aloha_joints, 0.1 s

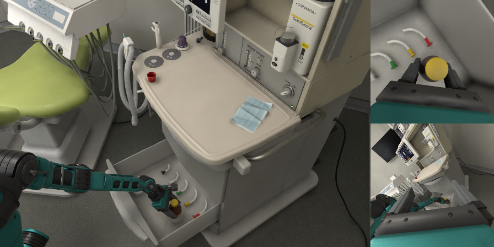R joints 26 33 -13 135 -91 57 8, 371 -39 957, 26 96 -7, 86 -26 -44, 94. L joints 1 28 11 41 -109 30 -62, 369 511 349, 55 1 -84, 2 -100 0, 59. Torso joints 11. Camera 556 -107 1612, -15 66 -74, 98 21 -1
[0.024, 0.481, 0.190, 0.716, -1.899, 0.525, -1.087, 0.62, 0.453, 0.569, -0.228, 2.350, -1.592, 0.993, 0.143, 1.00, 0.011]

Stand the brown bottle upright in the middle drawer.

[0.024, 0.481, 0.189, 0.717, -1.901, 0.525, -1.085, 0.57, 0.453, 0.569, -0.228, 2.350, -1.592, 0.993, 0.143, 1.00, 0.011]
